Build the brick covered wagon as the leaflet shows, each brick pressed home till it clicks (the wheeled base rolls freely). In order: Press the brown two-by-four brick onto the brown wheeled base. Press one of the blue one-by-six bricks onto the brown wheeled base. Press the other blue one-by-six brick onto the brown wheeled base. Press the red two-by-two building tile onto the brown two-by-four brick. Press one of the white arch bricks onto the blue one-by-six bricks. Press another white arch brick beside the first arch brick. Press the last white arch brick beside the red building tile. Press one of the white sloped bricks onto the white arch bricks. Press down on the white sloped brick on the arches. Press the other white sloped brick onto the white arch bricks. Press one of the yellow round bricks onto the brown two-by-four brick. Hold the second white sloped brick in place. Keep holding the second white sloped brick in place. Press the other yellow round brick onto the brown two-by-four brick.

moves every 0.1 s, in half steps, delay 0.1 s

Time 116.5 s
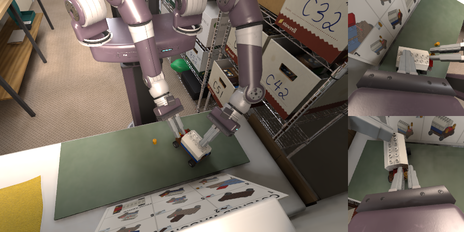C552 R513645340543569442420500440015e468540388 L531636326444572459441500580000e545542390

hold
hold
hold
hold
hold
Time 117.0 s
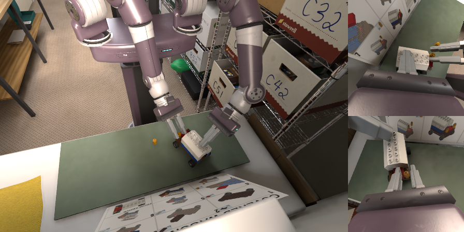C552 R513646340543569442420500440026e468540388 L531636326444572459441500580000e545542390

hold
hold
R498474502
R492454501500504500500
R468460501500516500500
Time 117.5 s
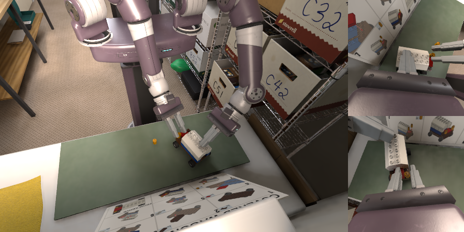C552 R512641341543569442420500440026e466536389 L531636326444572459441500580000e545542390

R446480501500528500500
R442502499500534500500
R448516499500538502507
R450524500502538502500
R450524502500536500500
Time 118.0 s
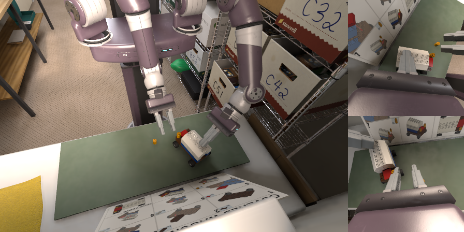C552 R499641340523570432406499467033e468534391 L531636326444572459441500580000e545542390

R447528503500536500500
R447534503500532502500
R464538503500522502500
R482536502500512500500
R492524501500506500500
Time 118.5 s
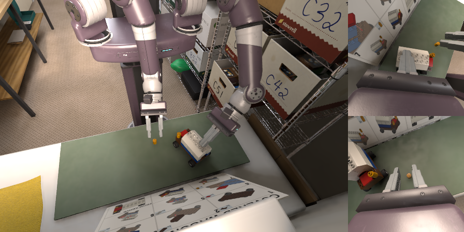C552 R489650340507570428401498489033e471540390 L531636326444572459441500580000e545542390

R496510502
R500502502
hold
hold
hold
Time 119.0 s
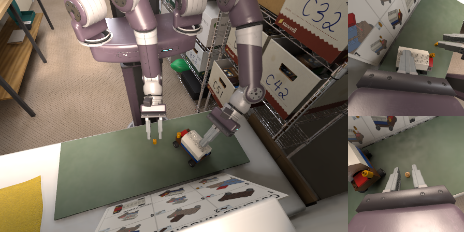C552 R488652341505570428400498491033e473544390 L531636326444572459441500580000e545542390

hold
R498502500
R498512498
R498522496
R498524496
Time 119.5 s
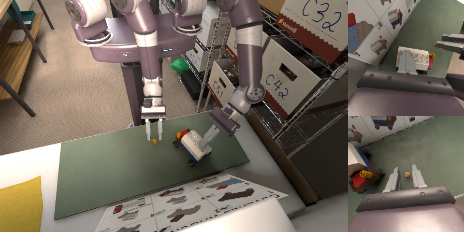C552 R488655340505570428400498491033e473546389 L531636326444572459441500580000e545542390

R498520498
R498510500
R498504502
hold
hold
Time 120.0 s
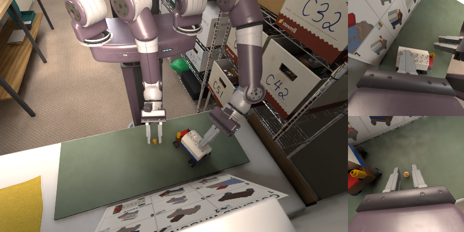C552 R488658339505570428400498491033e474549388 L531636326444572459441500580000e545542390

R498498500500500498467
hold
R500498502500500500500
hold
hold
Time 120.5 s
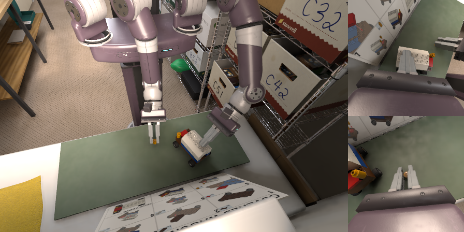C552 R488658339506570428400499491015e473549388 L531636326444572459441500580000e545542390

R498500500
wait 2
R498476502
R500452502500498500500
R514432505500492500500
R532424507500484500500
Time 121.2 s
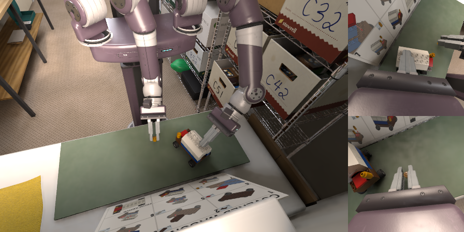C552 R489651340507570429401499489015e472544389 L531636326444572459441500580000e545542390

R551434511500476500500
R565452514500468500500
R567466516498466500500
R567476516500464500500
R567478516500464500500
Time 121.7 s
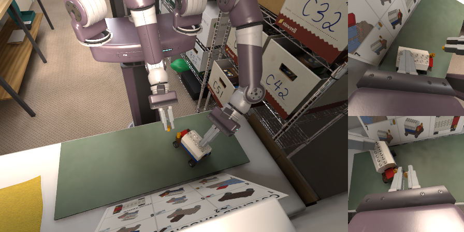C552 R504638343525570433407499464015e469532393 L531636326444572459441500580000e545542390

R571480516500466498500
R571494518500470498500
R565514518500474500500
R541528512500484500500
R514532505
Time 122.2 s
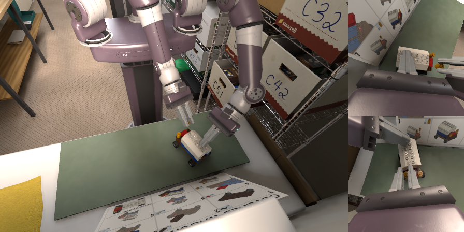C552 R522638347542570442420498440015e472534394 L531636326444572459441500580000e545542390

R500522502502498498500
R498510500
R498504502
R498502502
hold
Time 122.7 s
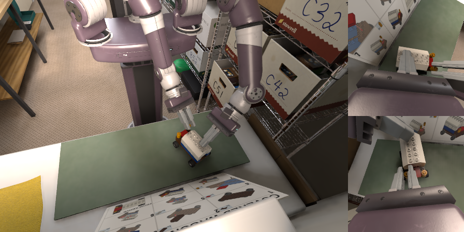C552 R522642348543570443420500439015e473537393 L531636326444572459441500580000e545542390

hold
hold
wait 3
R500502502498500500500
R500506502
R500508500
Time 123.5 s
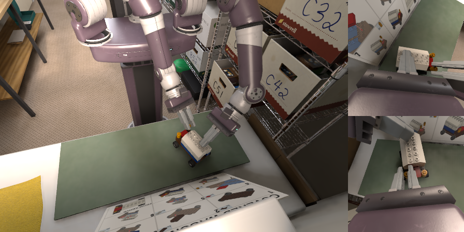C552 R523642348543570443420499439015e473538393 L531636326444572459441500580000e545542390

R498506500
R498506502
R498506502
R498508502
R498508500
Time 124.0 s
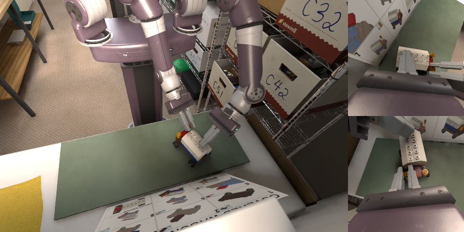C552 R523645347543570442420499440015e474540393 L531636326444572459441500580000e545542390

R498508500
R498508502
R498508502
R498510502
hold
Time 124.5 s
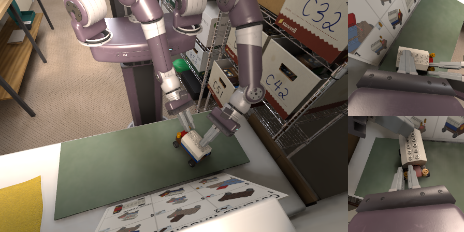C552 R523645347543569442420499440015e474541392 L531636326444572458441500580000e545542390

hold
R498506500
R498502500
R498500500
hold
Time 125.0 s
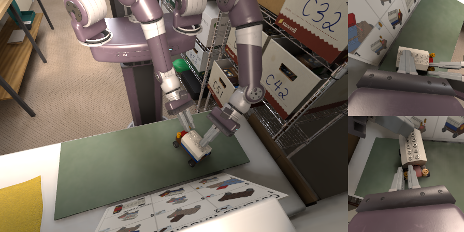C552 R523645347543569442420499439015e474540392 L531636326444572458441500580000e545542390

hold
R498500502500500500511
hold
hold
hold
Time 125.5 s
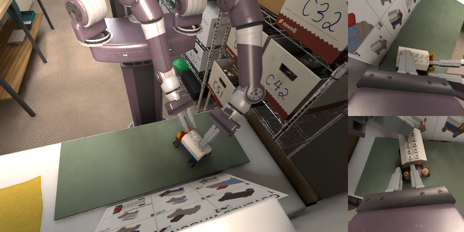C552 R523646347543570443420499439026e474541392 L531636326444572459441500580000e545542390

hold
hold
R496476504 L497482506
R489452509 L501458514
R472440526 L511440535500500498500
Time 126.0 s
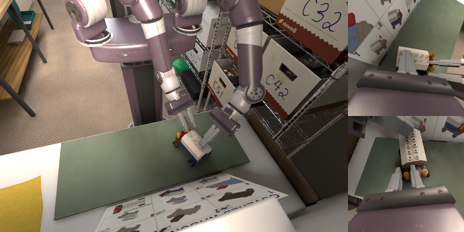C552 R522642348543570443420499439026e472536394 L532634326444572459441500580000e545538391

R454440546 L521438560
R445444557 L526442573e503452560
R445452555500500500524 L528450573500500500540
R456466542 L523464558502500500540
R467476529 L515476539502502500540
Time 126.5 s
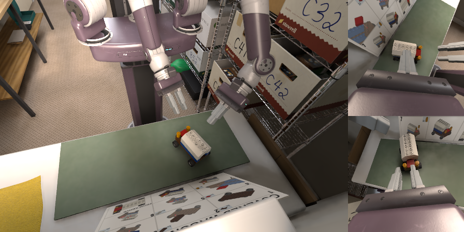C552 R510628360544569443421499439049e461522402 L538619342445572458440501580024e545525406

R483488515 L506488519502502500511
L501496506
hold
hold
hold
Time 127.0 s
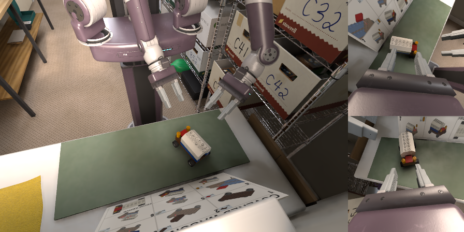C552 R507626362543570443421499439050e460520404 L539617345445572459440500580050e545524407

hold
hold
hold
hold
hold
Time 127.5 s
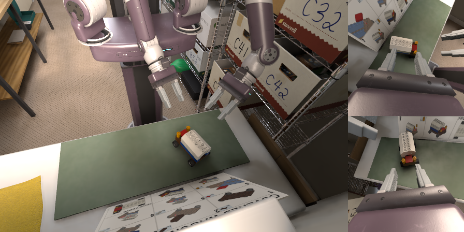C552 R507626362543570443421499439050e460520404 L539617345445572459441500580050e545524407

hold
hold
hold
hold
hold
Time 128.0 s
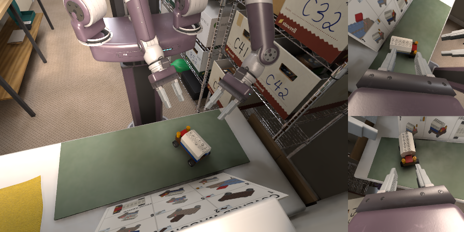C552 R507626362543570443421499439050e460520404 L539617345444572459441500580050e545524407

done
